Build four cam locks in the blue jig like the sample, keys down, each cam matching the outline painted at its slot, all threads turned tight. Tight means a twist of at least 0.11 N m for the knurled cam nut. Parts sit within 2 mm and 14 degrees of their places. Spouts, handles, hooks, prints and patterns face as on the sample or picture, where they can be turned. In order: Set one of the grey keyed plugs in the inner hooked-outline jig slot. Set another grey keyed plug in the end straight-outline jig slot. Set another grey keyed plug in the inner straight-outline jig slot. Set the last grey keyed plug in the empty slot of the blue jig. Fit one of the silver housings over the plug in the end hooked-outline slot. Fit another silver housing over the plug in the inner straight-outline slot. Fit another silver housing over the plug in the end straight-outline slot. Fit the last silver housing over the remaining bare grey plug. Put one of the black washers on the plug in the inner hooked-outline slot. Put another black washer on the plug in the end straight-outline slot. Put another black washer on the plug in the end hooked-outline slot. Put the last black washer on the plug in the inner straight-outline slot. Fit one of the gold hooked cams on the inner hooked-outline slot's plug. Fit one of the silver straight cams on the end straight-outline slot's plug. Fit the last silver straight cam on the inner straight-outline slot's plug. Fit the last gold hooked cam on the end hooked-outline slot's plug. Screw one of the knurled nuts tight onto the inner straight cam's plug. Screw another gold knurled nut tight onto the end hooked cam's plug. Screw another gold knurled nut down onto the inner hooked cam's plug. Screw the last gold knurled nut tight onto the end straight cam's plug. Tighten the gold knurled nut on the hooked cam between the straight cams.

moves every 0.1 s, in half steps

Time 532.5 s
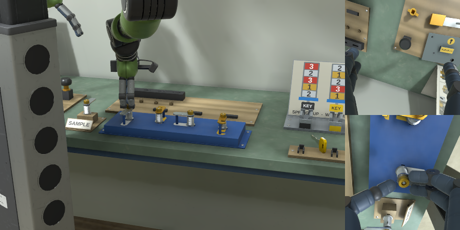C521 R472622596500600492500492400018t500482630i512517631m488517631e492532506 L412582654514599499402515510126t500575645i512426647m488426647e383530576

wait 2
Rt500501500i500499500m500499500
Rt500502499m500498499
R498502499t500504498i500497499m500497499
Rt500505500i500495500m500495500
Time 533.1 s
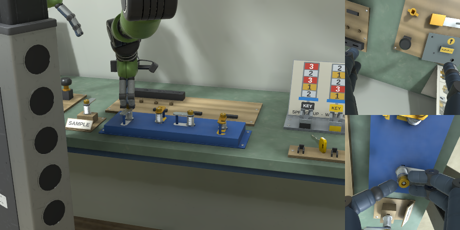C521 R472622596500600492501492400013t500485628i512515630m488515630e492532506 L412582654514599499402515510126t500575645i512426647m488426647e383530576

R500500500501500498500i500495500m500495500
R500500500t500504501i500495500m500495500
Rt500500501i500495500m500495500
Rt500499500i500498500m500500499
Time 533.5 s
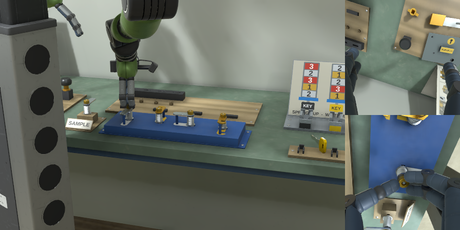C521 R472622596500600493501493400007t500487630i512510631m488511631e493532506 L412582654514599499402515510126t500575645i512426647m488426647e383530576

Rt500503498i500499499m500498499
Rt500506496i500498498m500497498
R500500500500506500500t500506497
R501500498500528500500
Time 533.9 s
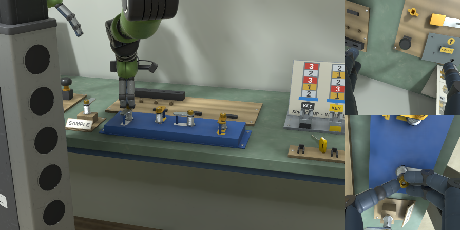C521 R472622596500600492499492400006t500488629i512510630m488512631e493532506 L412582654514599499402515510126t500575645i512426647m488426647e383530576

R501500498500556500500t500504498
R501500498500590500500t500503499i500498499
R501500498500616500500t500502499
R502500501501634498500
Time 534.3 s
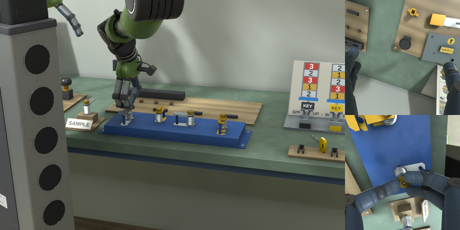C521 R472622595496600492455491411005t500488629i512510630m488512631e495532509 L412582654514599499402515510126t500575645i512426647m488426647e383530576

R502500501501646498500
R502500501502652497500
R502500501502656497500t500503499
R500500500501656498500
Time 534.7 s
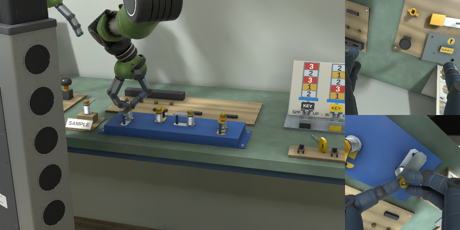C521 R472622595492600498405492470006t500488629i512510630m488512631e494535517 L412582654514599499402515510126t500575645i512426647m488426647e382530576

R500500500501656498500
R498500499498656499500
R498500499498656499500
R498500499497656501500
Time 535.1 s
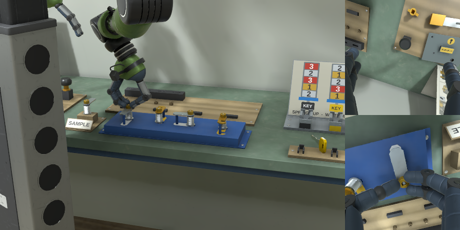C521 R472622595493600505414491550006t500488629i512510630m488512631e489537524 L412582654514599499402515510126t500575645i512426647m488426647e382530576

R497500498497654501500
R497500498497654501500
R498500499497654501500
R498500499497656501500
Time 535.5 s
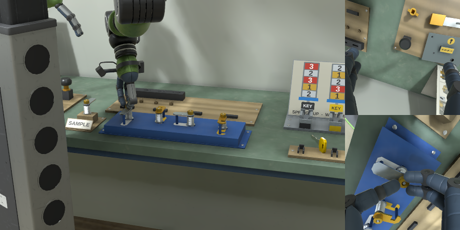C521 R471622595497600508468491594006t500488629i512510630m488512631e486537528 L412582654514599498402515510126t500575645i512426647m488426647e383530576

R498500499497656501500
R498500499497656501500
R498500499500656500500
R498500499500656500500
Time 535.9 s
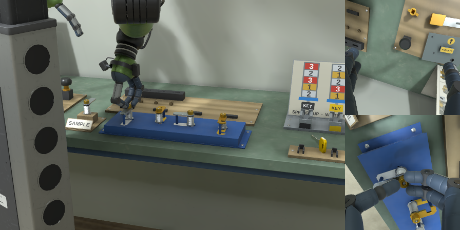C521 R471622596505600507556491582006t500488629i512510630m488512631e485537526 L412582654515599498402515510126t500575645i512426647m488426647e383530576

R498500499499656502500
R498498499499656502500
R500498500499656502500
R500498500501654503500
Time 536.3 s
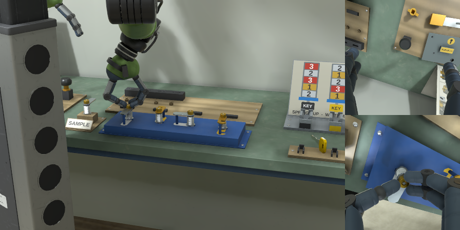C521 R471622596509600501599491514006t500488629i512511630m488512631e484536518 L412582654514599498402515510126t500575645i512426647m488426647e383530576

R500500500502654501500
R500500500502650501500
R500500500502644501500
R500498500502632501500
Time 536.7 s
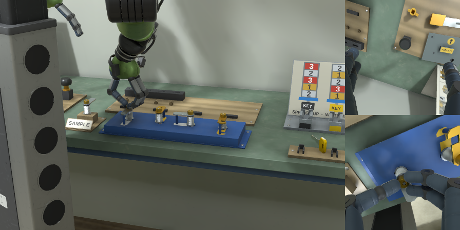C521 R472622596507600494579491439005t500488629i512511630m488512631e484533509 L412582654515599499402515510126t500575645i512426647m488426647e383530576

R500498500503618502500
R499498502504590501500t500501500i500499500m500498499
R498498503504556501500t500499500i500499500m500499500
Rt500498500i500502500m500502500
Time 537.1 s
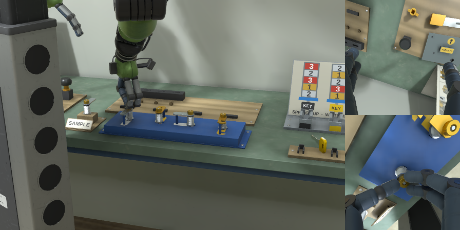C521 R472622596504600493544492410007t500487629i512511631m488512631e488532505 L412582654514599499402515510126t500575645i512426647m488426647e383530576

R497498501502512501500t500497500i500503500m500503500
Rt500496500i500505500m500505500
Rt500496500i500505500
hold
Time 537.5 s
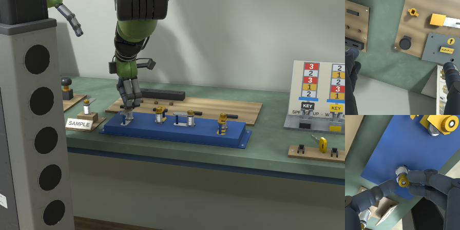C521 R472622596503600493541493409015t500483629i512515631m488516631e489532505 L412582654514599499402515510126t500575645i512426647m488426647e383530576

Rm500501499
hold
R500500500500486500500
R500500500500460500500
R498500499498428499500
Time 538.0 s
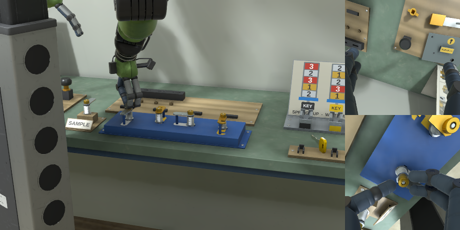C521 R472622596504600493546492412017t500483629i512517631m488517630e488532505 L412582654514599499402515510126t500575645i512426647m488426647e383530576

R498500499500396500500
R497498501500374500500
R496498502501360503500
R494498501501352503500
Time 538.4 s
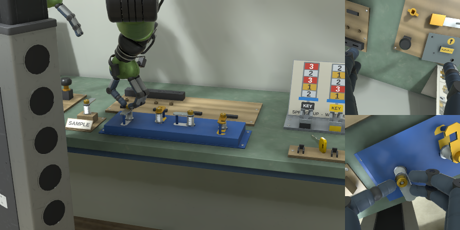C521 R472622595508600496587491452017t500483629i512517631m488517630e484533509 L412582654514599499402515510126t500575645i512426647m488426647e382530576

R496498502501350503500
R496498499501350503500
R498498499499350502500
R499498497499350502500
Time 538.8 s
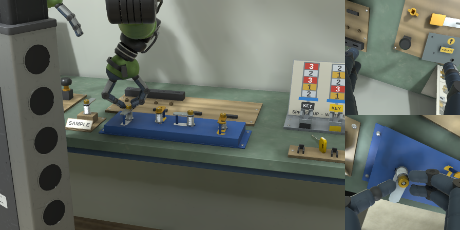C521 R471622595508600503595491529017t500483629i512517631m488517630e484536518 L412582654514599499402515510126t500575645i512426647m488426647e382530576

R499498497497350501500
R501500496497350501500
R499498497497350501500
R499500497497350501500
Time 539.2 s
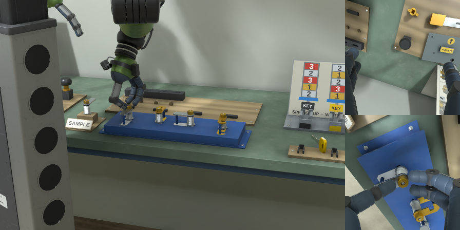C521 R472622595504600508545491589017t500482629i512517631m488517630e485537525 L412582654514599498402515510126t500575645i512426647m488426647e382530576

R499498497497350501500
R502498497498352499500
R502498497498352499500
R502500497498358499500
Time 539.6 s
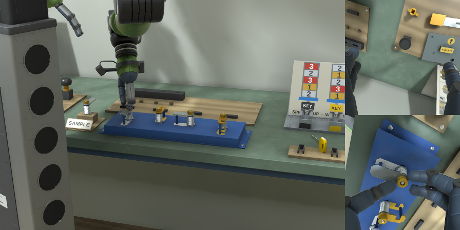C521 R472622595497600509468491594017t500482629i512517631m488517630e486537528 L412582654514599498402515510126t500575645i512426647m488426647e383530576

R502500497498374499500
R501500498498402499500
R501498498499440497500
hold
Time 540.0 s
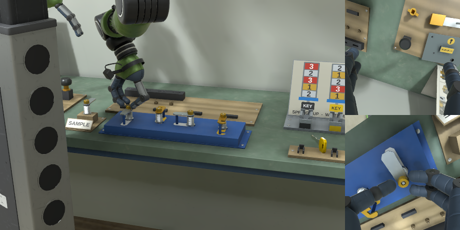C521 R472622595493600505424492564017t500482629i512517631m488517630e488537526 L412582654514599498402515510126t500575645i512426647m488426647e383530576

hold
R498500499500496500500
hold
hold
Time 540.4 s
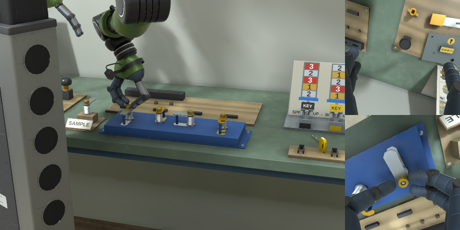C521 R472622595494600505418492557017t500482629i512517631m488517630e488537526 L412582654514599498402515510126t500575645i512426647m488426647e383530576

hold
R501500498t500501500i500499500m500499500
R501502498t500503499i500497499m500498499
Rt500505500i500495500m500495500
Ri500495500
Rt500504501i500495501m500496501
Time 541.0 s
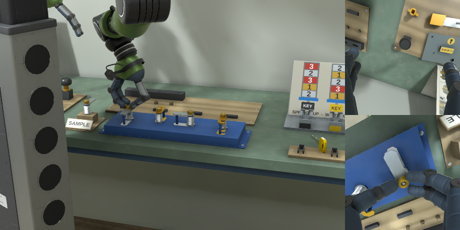C521 R472622595494600505418492557009t500486629i512513631m488513630e488537526 L412582654514599498402515510126t500575645i512426647m488426647e383530576

R500500500t500504500i500495500m500495500
Rt500499500i500495500m500501500
Rt500501499i500499499m500499499
Rt500503498i500499498m500497498
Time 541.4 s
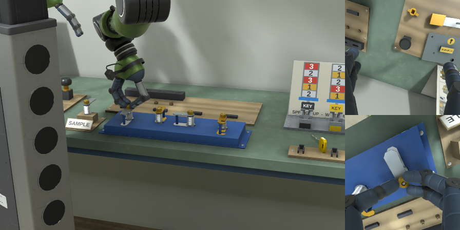C521 R472622595494600505419492557006t500487630i512509631m488512631e488537526 L412582654514599498402515510126t500575645i512426647m488426647e383530576

Rt500506497i500498498m500496498
Rt500504498
R500500500500504500500t500504498
R498500499500528500500
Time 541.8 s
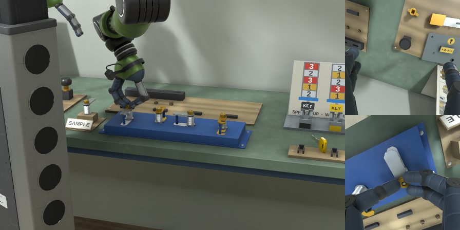C521 R472622595494600505419492558005t500489629i512509630m488512631e488537526 L412582654514599498402515510126t500575645i512426647m488426647e383530576

R498500499500556500500
R498500499500592500500m500495498
R498500499500620500500
R498500499500638500500
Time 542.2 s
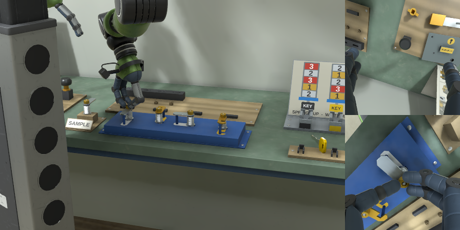C521 R472622595496600507447491584005t500489629i512509630m488512631e487537527 L412582654514599499402515510126t500575645i512426647m488426647e383530576

R498500499499648502500
R498500499497650501500t500504498i500497499m500494497
R498500499497652501500t500505498
R498500499497652501500
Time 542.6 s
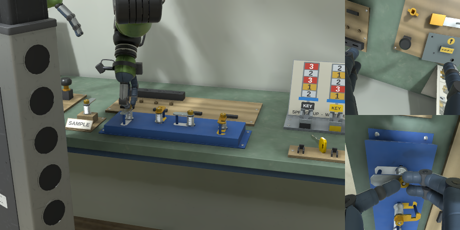C521 R471622596502600508522491597004t500489629i512508630m488512631e485537527 L412582654515599498402515510126t500575645i512426647m488426647e383530576

R498500499499650502500
R498500499499634502500m500493496
R499500497499612502500t500503498i500498499m500495497
R499498497499576502500t500501499i500499500m500498499
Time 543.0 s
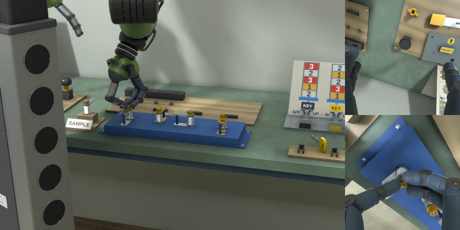C521 R471622596507600505582492557004t500489629i512508630m488512631e484536522 L412582654515599498402515510126t500575645i512426647m488426647e383530576

Rt500499500i500501500m500501500
Rt500498500i500503500m500502500
Rt500496500i500504500m500503500
Rt500495500i500506500m500505499
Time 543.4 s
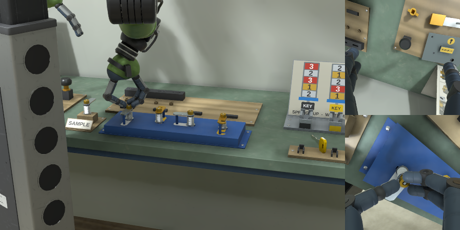C521 R471622595507600503591493541007t500487628i512510630m488514631e484536520 L412582654514599498402515510126t500575645i512426647m488426647e383530576

Rt500495501i500507501m500503500
hold
hold
R501502498498500503500i500499500
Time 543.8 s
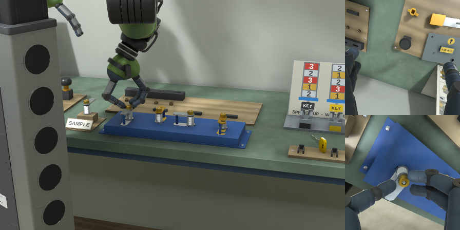C521 R471622595507600503591493541016t500483629i512516630m488517631e484536519 L412582654514599498402515510126t500575645i512426647m488426647e383530576

R501504498497500508500t500503499i500497499m500497499
R501504498t500503500i500497500m500496499
Rt500505500i500495500m500495499
Rt500504501m500495500
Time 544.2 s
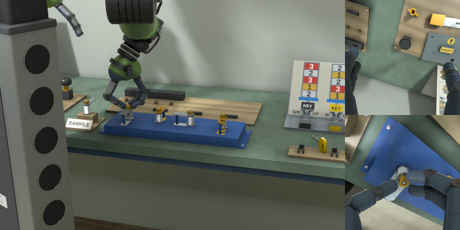C521 R471622595503600502591496541011t500485629i512513630m488514630e483536520 L412582654514599498402515510126t500575645i512426647m488426647e383530576

Rt500504500i500495500m500495500
Rt500499500i500501500m500496500
Rt500499500m500498500
Rt500507496i500495497m500497498
Rt500512493i500491496m500494496
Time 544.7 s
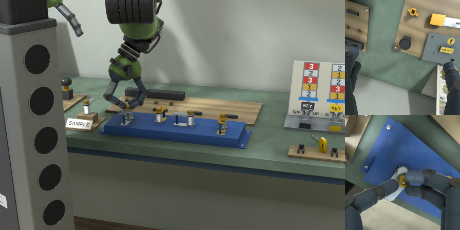C521 R471622595503600502591496541007t500487629i512512631m488510631e483536520 L412582654514599498402515510126t500575645i512426647m488426647e383530576

Rt500512493i500490496m500493496
R500500500500506500500t500509494i500490495
R501502498500530500500t500506497i500489493
R500502500500558500500t500507497i500488493m500492495
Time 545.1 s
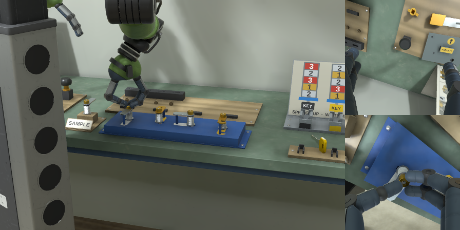C521 R471622595503600502592496540002t500491626i512512631m488509630e483536520 L412582654515599499402515510126t500575645i512426647m488426647e383530576

R500502500500580500500
R500502500500592500500i500487492
R500502500500596500500t500508496m500491494
R498502499500598500500i500486491
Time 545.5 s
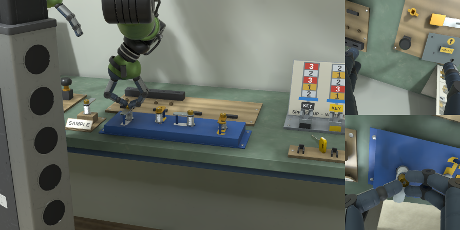C521 R471622595504600500600496495002t500491627i512512631m488509630e482535514 L412582654515599498402515510126t500575645i512426647m488426647e383530576

R500502500500600500500
R500502500502600501500t500509496i500485491m500490494
R500502500502600501500
R500504500502600501500
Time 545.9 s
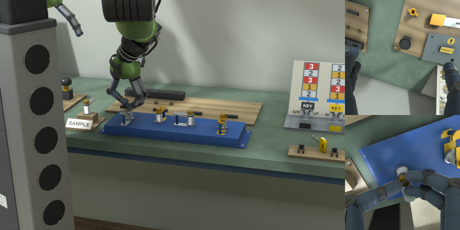C521 R471622595504600498587496452002t500491627i512512631m488509630e483533508 L412582654515599498402515510126t500575645i512426647m488426647e383530576

R500504500502600501500
R498504499502596501500
R498504499502572501500i500486490m500489493
hold
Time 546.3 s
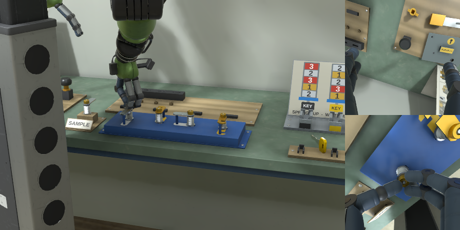C521 R471622596502600497549496413002t500491627i512512632m488509630e488531504 L412582654515599499402515510126t500575645i512426647m488426647e383530576

hold
hold
hold
hold
